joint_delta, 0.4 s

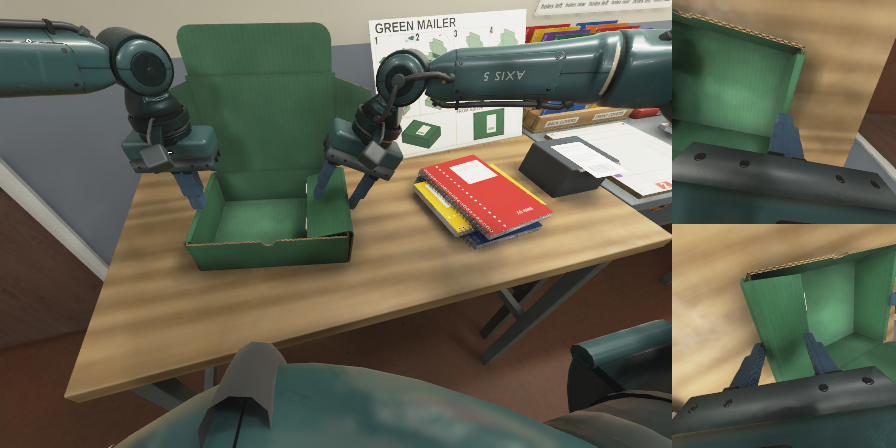R joints 108 44 -109 104 -67 59 -118, 468 -111 79, 6 41 -91, 16 90 41, 55. L joints 114 25 -116 86 113 -77 45, 507 119 86, 1 1 -100, 16 99 1, 0. Torso joints 268. Base. Head -14 46. Camera 106 -20 397, 67 -17 -72, -24 -97 0

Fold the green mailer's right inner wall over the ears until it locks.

R531392467452468597568497 L491499496499495510499500 B500500500 E501499
